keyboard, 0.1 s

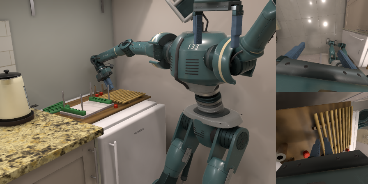R -195 474 1829, 43 84 -32, 68 -54 -50, 15. L 191 81 741, 0 100 0, -56 0 83, 110. Base. Camera 535, -1 27 96, 100 4 0

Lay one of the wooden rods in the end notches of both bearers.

-
